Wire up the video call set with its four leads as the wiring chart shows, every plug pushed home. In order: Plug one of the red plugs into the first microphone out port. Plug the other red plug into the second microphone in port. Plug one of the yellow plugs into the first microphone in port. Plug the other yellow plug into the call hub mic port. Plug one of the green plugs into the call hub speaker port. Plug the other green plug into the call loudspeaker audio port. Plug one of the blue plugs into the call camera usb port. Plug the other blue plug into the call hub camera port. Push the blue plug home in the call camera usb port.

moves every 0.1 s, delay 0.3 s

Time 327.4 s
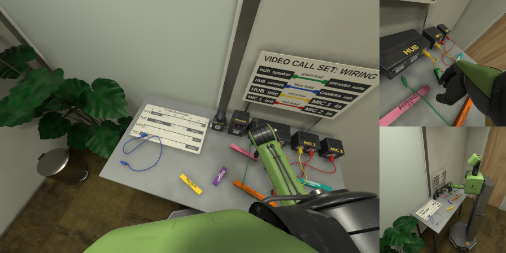C556 R582669328483599504597517481024t515527625i524566625m506566625r490541566e580625259 E491557

R501514522491513503500
R501510512493509502500
R501505505497505501500
R500502501499502500500
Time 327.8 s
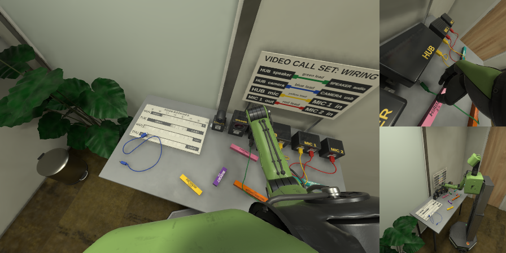C556 R582676342478597495589518459024t515527625i524566625m506566625r490541566e572622280 E491557

hold
hold
hold
hold
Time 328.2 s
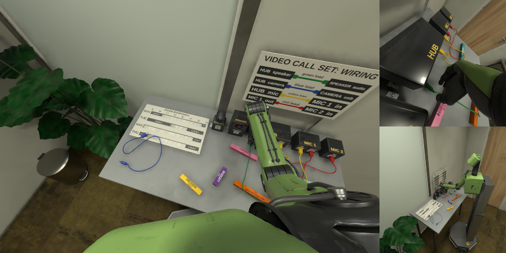C556 R582677343477597493587518454024t515527625i524566625m506566625r490541566e570621284 E491557

hold
R501501499
hold
hold
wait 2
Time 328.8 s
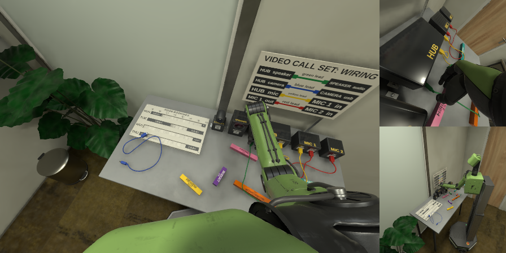C556 R582678343477597493587518454024t515527625i524566625m506566625r490541566e570621284 E491557

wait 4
R502504506504506498500t500501500i500499500m500499500
R504509512507511497500
R504511512505508498500
R503511509502503500500
R502511506
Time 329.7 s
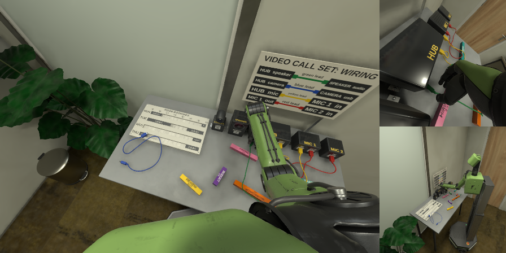C556 R583680346479598500584518448023t515528625i524565625m506566625r490541566e570620285 E491557

R501510503
R501509501500500500500
R501508500500500500500
hold
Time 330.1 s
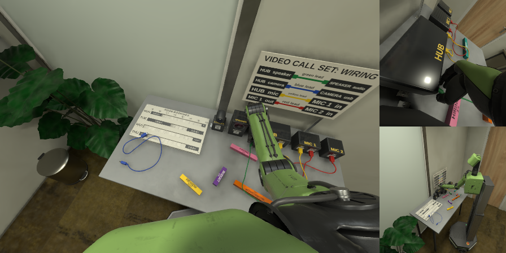C556 R584684348478598502582520446022t515528625i524565625m506565625r490541566e569619288 E491557

R499502500500500500500
Ri500502501
hold
Rt500505500i500498501m500496500
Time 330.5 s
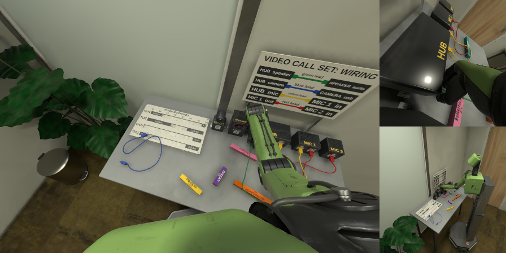C556 R584686349478597502582520446022t515528625i523564625m506565625r490541566e568619289 E491557

Ri500497500m500495500
Rt500506500i500496500m500495500
Rt500505500i500495500m500495500
Rt500505500m500495500
Rt500501500i500501500m500495500
Rt501502499i500499500m500499500
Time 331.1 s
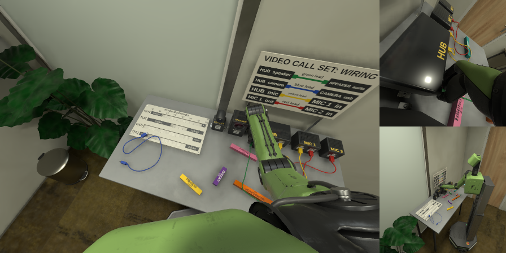C556 R584686349478597502582520446012t515533625i523560625m506560625r490541566e568619289 E491557

Rt501508497i500497499m500498498
Rt501514495i499494498m500496497r500500497
Rt501516495i499493498m500494497
Rm499493497r500500497
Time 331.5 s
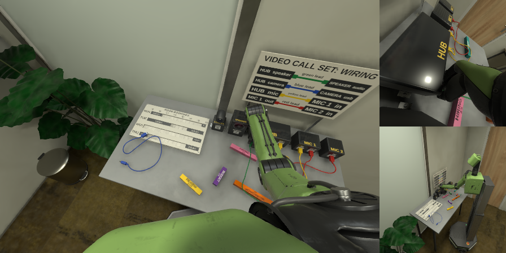C556 R584686349478597502582520446009t515534625i523559625m506558626r490541566e568619289 E491557

Rr500500497
hold
Rr500500497
hold
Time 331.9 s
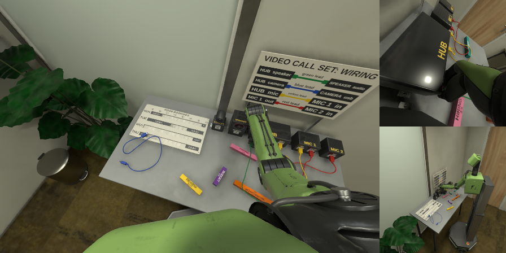C556 R584686349478597502582520446007t514536624i523558625m506558625r490541563e568619289 E491557

R499499499501499500500r500501497
R498488494504496498500
R496476487508493496500
R495477482512491496500t502513496r500501498
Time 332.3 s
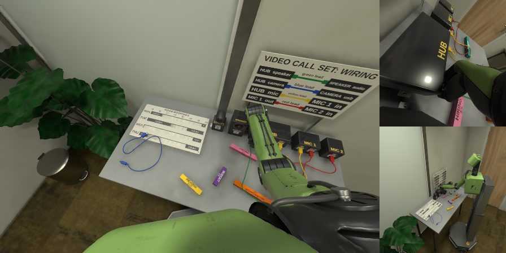C556 R584686349478597502582520446007t514537624i523558625m506558625r490541559e568619288 E491557

R495486480513490497500
R497495476513490497500
R499500473512490497500
R500503477507493498500
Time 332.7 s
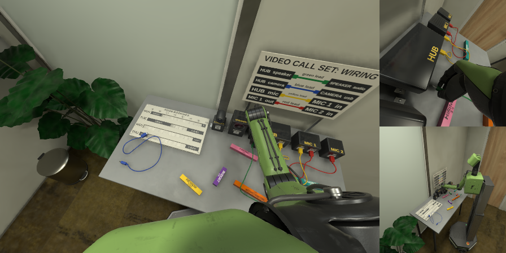C556 R583678343482597514588522459007t514537624i524558625m506558625r490542557e574625271 E491557

R500503486
R499502494
R499501499499500500500
hold
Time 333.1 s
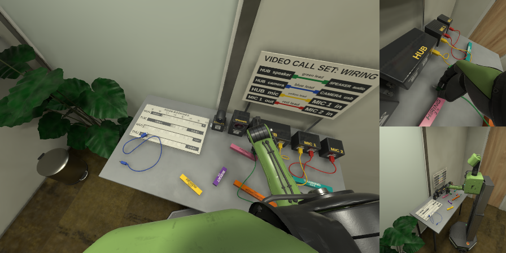C556 R583678334482595525593524473007t515537624i524558625m506558625r490542556e580625255 E491557

hold
hold
hold
hold
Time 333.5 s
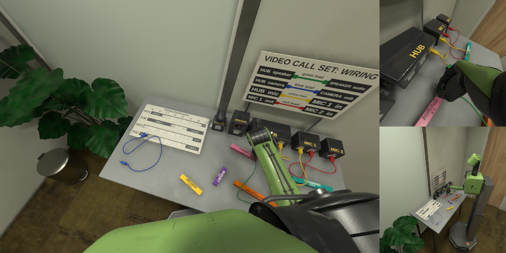C556 R583678333482595524593524473007t515537624i524558625m506558625r490542556e580625254 E491557

hold
hold
R501500502
R504501513501500500500
R508502525
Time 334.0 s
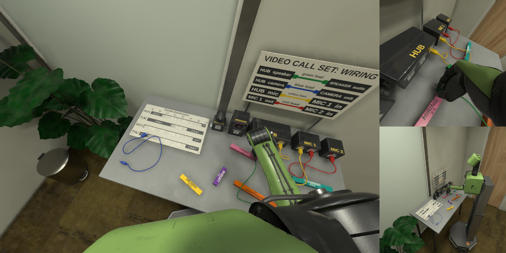C556 R583678333482595524593524473007t515537624i524558625m506558625r490542556e580625255 E491557

R509503528501500500500i499492497r500501500
R508502525
R505501517
R503500509
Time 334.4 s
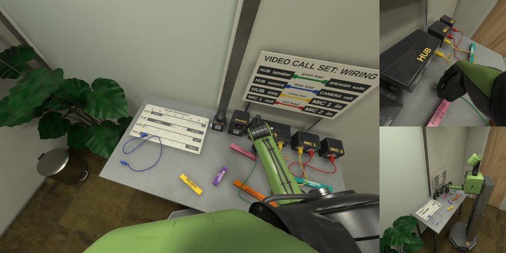C556 R586679341482595525593525473007t515537624i524558625m506558625r490543556e579625262 E491557

R502500504
hold
hold
hold
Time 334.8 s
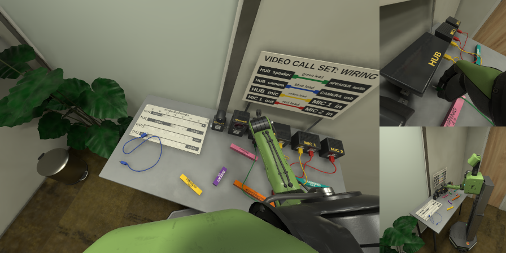C556 R587680347482595525593525473006t514536624i524558625m506558625r490543556e578624267 E491557

R500499502t502516494i498492497m500492496
R500499504500500500500t502520492i498490496m500490495
R501499504
R501500504i498489496m499489495
R501500503
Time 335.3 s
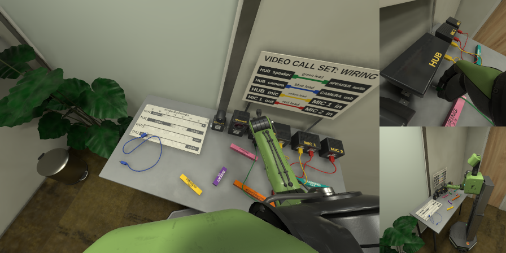C556 R587679347482595525593525473006t514537624i524558625m506558625r490543556e578624268 E491557

R500500502
R501501501
R502501500
R502499500
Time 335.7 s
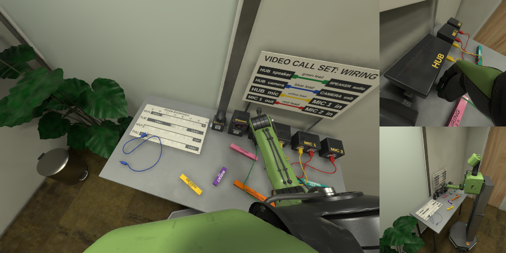C556 R588679349482595525593525473006t514537624i524557625m506558625r490543556e577624269 E491557

R500498501
R498498502t504520493
R497499502
R498501502
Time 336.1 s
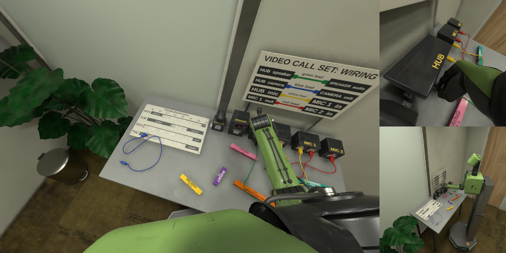C556 R588679349482595525593525473006t514537624i523557625m506558625r490543556e578624269 E491557

R499502502
R500501503
R501500503
hold
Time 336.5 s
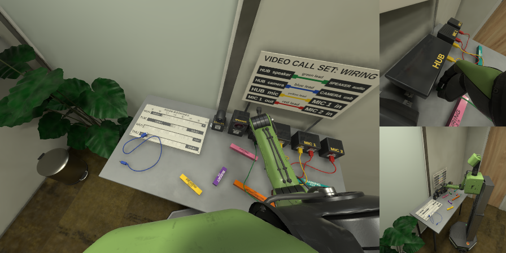C556 R588679349482595525593525473006t514537624i523557625m506557625r490543556e577624270 E491557

hold
R501500504
R502501506
R501501506
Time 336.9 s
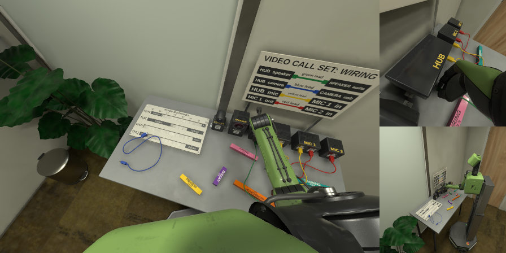C556 R588679350482595525593525473006t514536624i523557625m506557625r490543556e577624270 E491557

R501501505500500500500
hold
hold
Rt504516494i499492497m500492496
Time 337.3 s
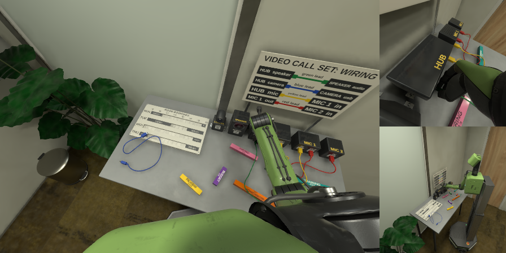C556 R589680351482595525593525473006t513536624i523557625m506557625r490543556e577623272 E491557

R500501503t501505499i499497499m500497499
Rt500499500i500501500m500501500
R500501502499500500500t500498500i500502500m500502500
R499502500493499501500t500497500i500503500m500503500
R497503497487498502500t501496500i500504500m500504500
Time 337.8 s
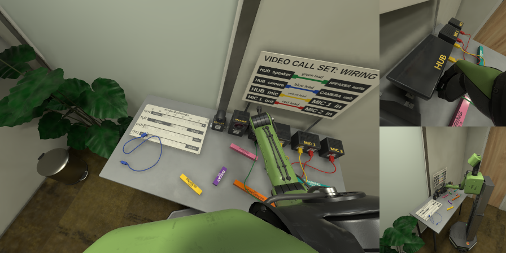C556 R589680351482595525593525473008t513535625i523557625m506558626r490543556e577623272 E491557

R498503497489498501500t501496500i500505500m500504500r500498504
Rm500502500r500499505
Rt501499500i500501500r500499505
Rt501500500r500499505
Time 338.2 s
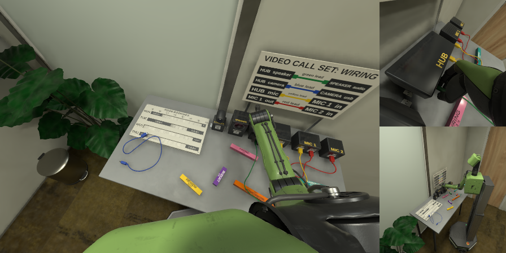C557 R588681349480597512593523471016t513531625i523562625m506562626r490543557e575622276 E491557

Rr500499505
Rm501500500r500499504
Rr500499502
hold
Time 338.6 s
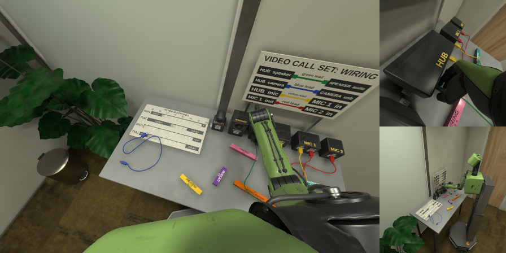C556 R588681349480597511593523471018t514530625i523563625m506563626r490541564e575622277 E491557

hold
R500499499
R500498498
hold
hold
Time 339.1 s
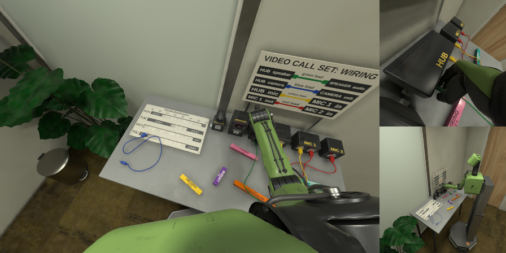C556 R588681349480597511593523471018t515530625i523563625m507563626r490540566e575622276 E491557

hold
Rt500506500i500496500m500494500
hold
Rt500506500i500496500m500494500
Rt500501499i500496500
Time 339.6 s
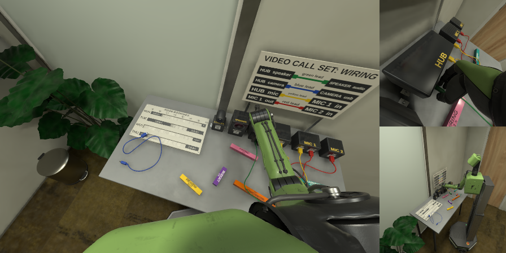C556 R588680349480597511593522471016t515531625i523562625m507562626r490540566e575622276 E491557

Ri500496500m500499499
Ri500497500
Rt501511498i500498499m499495498
Rt502519495i499495498m499491497r500500497
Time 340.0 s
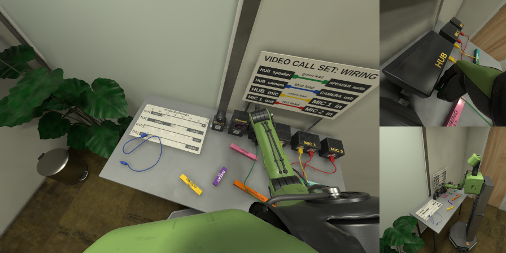C556 R588680349480597511593522471010t515533625i524558626m507558626r490540566e575622276 E491557

Rt503524491i498491496m499489495
Rt503522491m499488494r500500497
Ri498490496m499487494r500500497
hold
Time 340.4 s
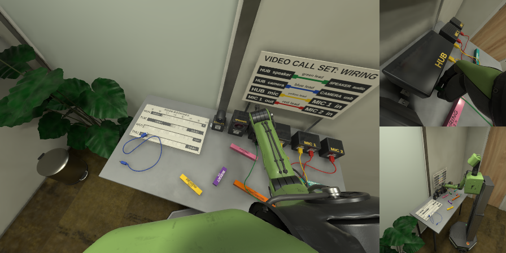C556 R588680349480597511593522471007t515536624i524558625m506558626r490540563e575622276 E491557

Rr500500497
hold
Ri498490496r500501497
R500500502500503500500t504532485i497484493m499483491
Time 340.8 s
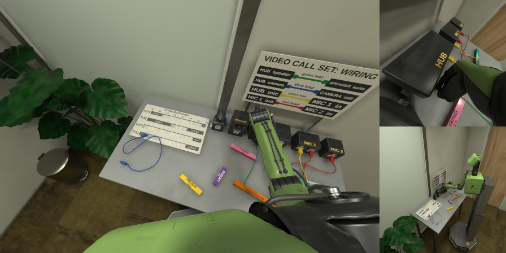C556 R588680349480597511593522471006t515536624i523557625m506557626r490540560e575622276 E491557

R499501505500507501500t506541477i496480490m498478487
R499501508501508501500i496480490r500501499
R500500510501506500500t507542476i495481491r500501499
R500499513501504501500
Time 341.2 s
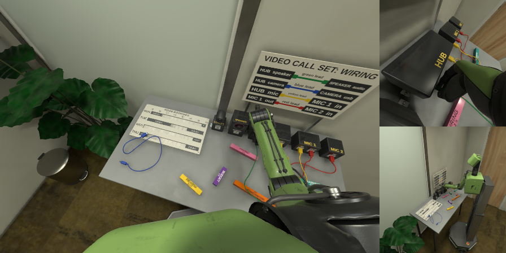C556 R588681349480597512592523467005t514536624i525556625m508557626r490541557e574622278 E491557

R500499515502503501500t509542476m497477487r500501499
R499498514
hold
R501498513t511540477m498476486
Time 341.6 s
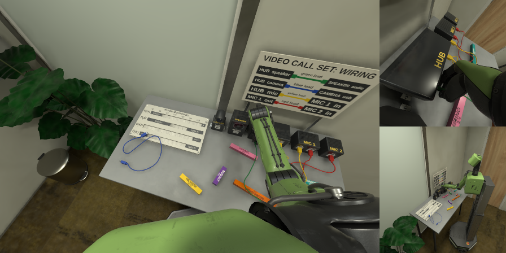C556 R588681351481597513588523459004t510538623i526555624m507558626r490542556e573621282 E491557

R502499514
R502499514
hold
hold
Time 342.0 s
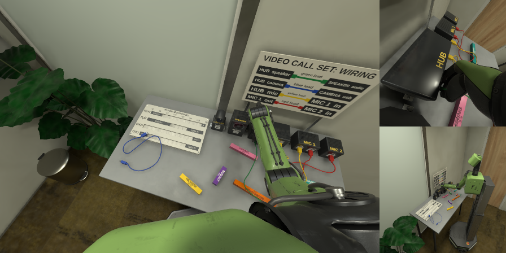C556 R588681352480597513588523459002t506540622i526556625m506559627r490543556e573621283 E491557

R503495511
hold
hold
R503495510502497500500
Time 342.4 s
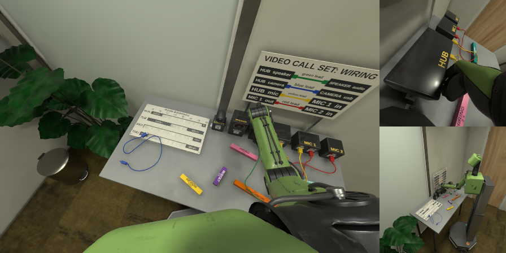C556 R588682353480597513588524458000t506545621i526555624m506553624r490543556e573621283 E491557

R504494508502495500500
R503494505501494499500
R502494502501494499500
R502494501
hold
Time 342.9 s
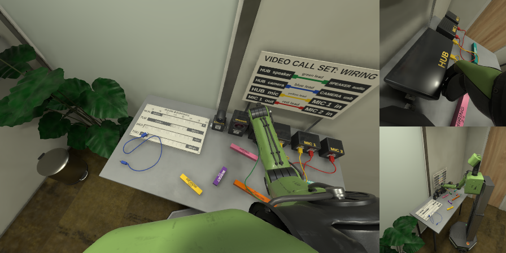C556 R588682352480597513589523461000t507544621i526555624m506553624r490543556e573621281 E491557

hold
R502494501t509527486i495486494m499485492
R503493499t503510496i498495498m500495497
R503493498500498499500t500499500i500501500m501500500
R502494497t500499500i500502500m501502500
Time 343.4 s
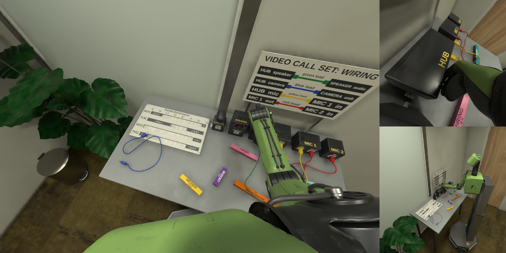C557 R588682351480597513590523464000t508544621i526555624m506553624r490543556e574622279 E491557

Rt500498499i500503499m500503499
R500495498t500499499i500503500m500503499
R499492497t504493500i499508500m500507498r500498504
R498488495500500499500t507492502i498507501m500507499r500497506
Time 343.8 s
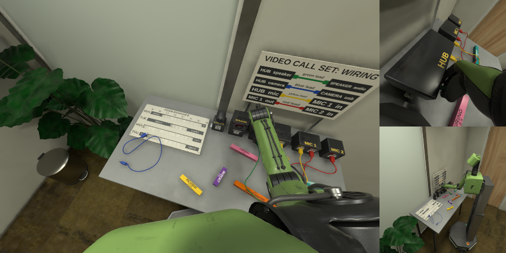C557 R588681350480597513591523465003t508539623i526558625m506557626r490543556e574622278 E491557

R497481490500500498500t508491502i498504501m500506499r500497507
R495475483499500497500t504496501i499500500m500502500r500499506
R492475476499500497500m500499500
R490481472500500498500t500501500i499499500m500498501
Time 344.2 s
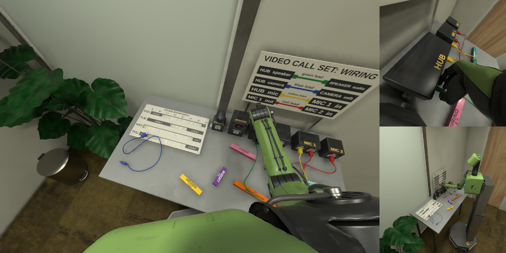C556 R588677349482597513591522465019t513531623i525565625m506565625r490540561e576622276 E491557

R492489477r500501501
R495495486500500499500
R498498494
hold
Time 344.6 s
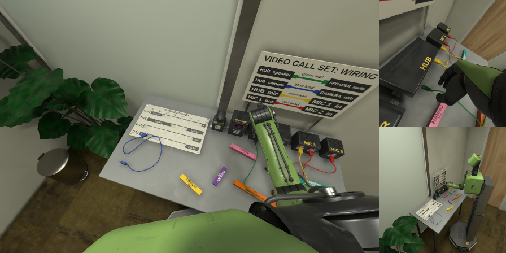C556 R585668339486598513592518465021t515529624i524565625m506565625r490540565e579624267 E491557

hold
R499500500
hold
hold
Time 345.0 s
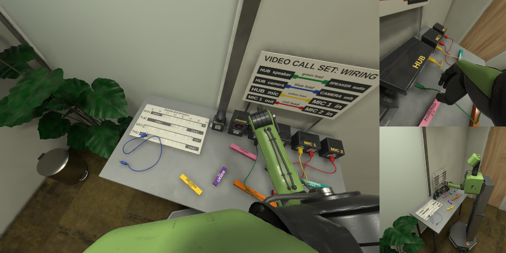C556 R584667336486598513592518465020t515529624i523564625m506564626r490541566e579624266 E491557

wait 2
R504512515499496502500t500499500m500499500
R507524529499493503500t500504499i500498499m500497499
R507526529500495503500t500501500i500499500m500499500
R506523520500498502500
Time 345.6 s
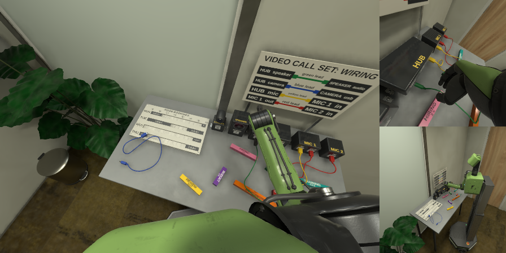C556 R585669339485598512593518467020t515529624i523564625m506564626r490541566e579624268 E491557

R504517510501499502500m500501500
R502512504m500501500
R501506502
hold
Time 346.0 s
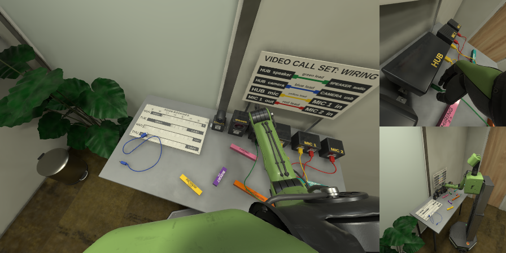C557 R587679347480597511593522472018t515530624i523563625m507563625r490541566e575623274 E491557

hold
R500500500
hold
hold
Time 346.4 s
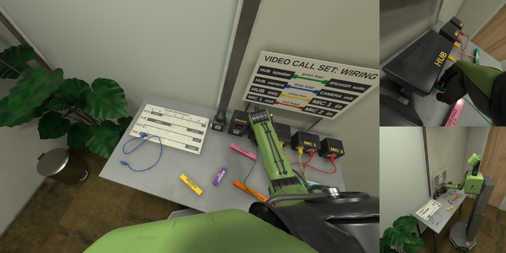C556 R587680348480597512593523472018t515530624i523563625m507564625r490541566e575623275 E491557

R500499499
R501499499
R501499499
hold
hold
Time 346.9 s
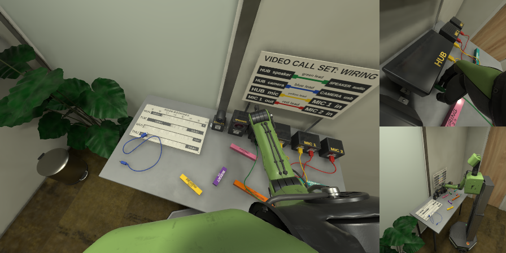C556 R587680348480597512593523472018t515530624i523563625m507564625r490541566e575623275 E491557

hold
Rt500504500i500495500m500495500
hold
Ri500495500m500495500
Rt500503500i500494500m500495500
Rt500503500i500499500m500495500
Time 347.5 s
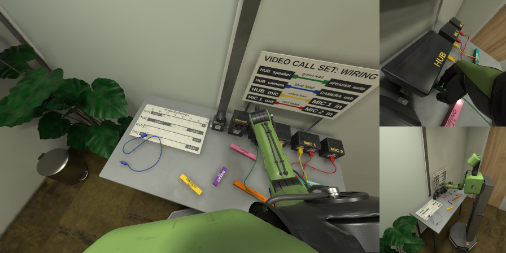C556 R588680348480597512593522472015t515532624i523561626m507561625r490541566e575623275 E491557

Rt500499500m500495500
Rt500501500i500498499m500499500
Rt500508498i499492498m499496498r500500499
Rt501517495i498489497m499493496r500500497
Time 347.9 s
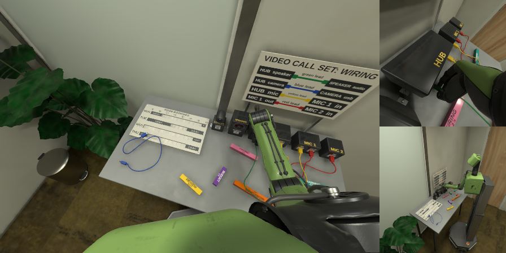C556 R588680348480597512593522472008t515534625i524558626m507556626r490541566e575623275 E491557

Ri498491497
Ri498490497r500500497
Rm500493497r500500497
hold
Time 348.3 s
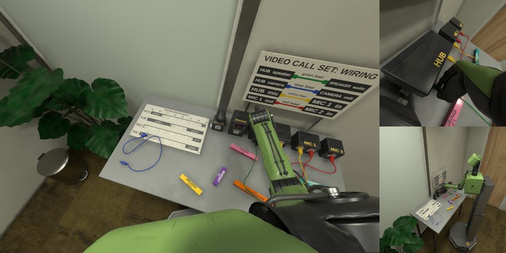C556 R588680348480597512593522472006t515535624i524557626m506555625r490541564e575623275 E491557

Ri498489496r500500497
hold
R499500501500501500500t502524490i497485494m499489494r500501497
R499500502t504535483i496480491m498483490
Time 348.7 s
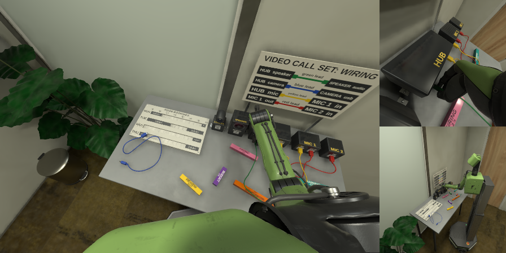C556 R588680348480597512593522472006t515535624i524557626m507554625r490541561e575623275 E491557

R499500503500502500500t505540478i495477489m498481488
R499499505500504500500t506542476i495475488m497479487r500501499
R500499505500504500500
R500499506501504500500r500501499
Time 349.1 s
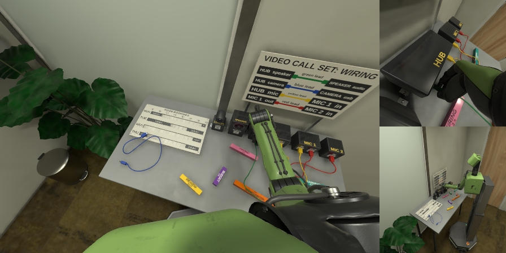C556 R588680348480597512593522471004t515536624i522556626m507554625r490542557e575623276 E491557

Rt507542476
R499499507501501500500
hold
R500499506
